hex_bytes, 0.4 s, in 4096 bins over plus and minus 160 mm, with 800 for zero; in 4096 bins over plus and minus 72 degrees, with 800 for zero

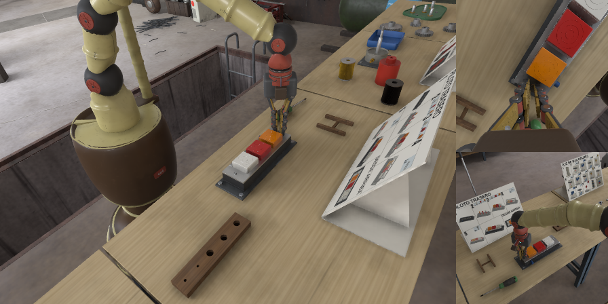R 114 564 766, 0 100 -1, -100 0 7, 8. Base. Camera 628, -5 65 76, 100 8 0

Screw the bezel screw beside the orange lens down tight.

8038077FC7F7802786FFF800800800
